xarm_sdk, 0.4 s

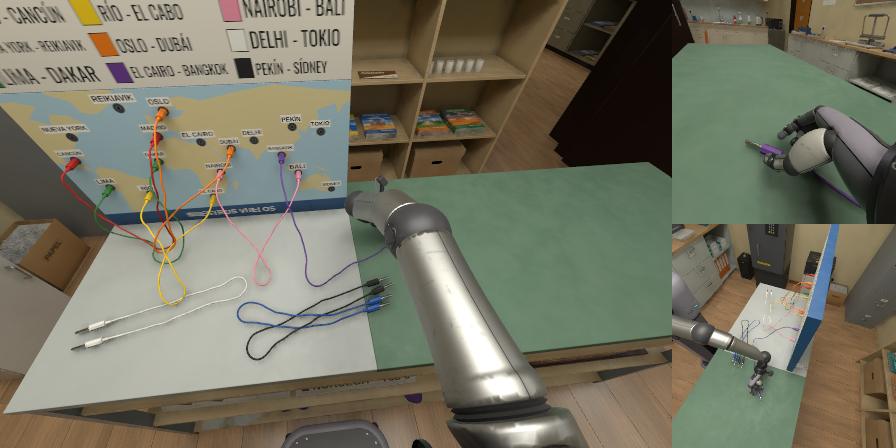R 608 -273 27, 47 -51 -72, -73 -68 0, 15, tips 12 20 104, 13 59 105, 6 37 62, -8 34 56. Base. Head -6 49. Camera 130 -9 608, 66 -7 -75, -10 -99 0
arm.set_servo_cartesian([607.8, -273.2, 27.3, 179.9, -43.8, -46.9])
arm.set_gripper_position(163)
arm.move_thumb(12.4, 19.8, 104.5)
arm.move_index(12.7, 58.8, 105.2)
arm.move_middle(5.5, 36.9, 62.4)
arm.move_ring(-8.3, 33.5, 55.5)
base.move(0.0, 0.0, 0.0)
head.move(-5.7, 48.7)

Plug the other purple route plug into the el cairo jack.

arm.set_servo_cartesian([608.7, -275.4, 9.6, 180.4, -44.0, -47.2])
arm.set_gripper_position(107)
arm.move_thumb(12.4, 21.6, 105.0)
arm.move_index(12.8, 56.3, 105.7)
arm.move_middle(4.7, 37.0, 61.9)
arm.move_ring(-8.3, 33.5, 55.6)
base.move(0.1, 0.0, 0.0)
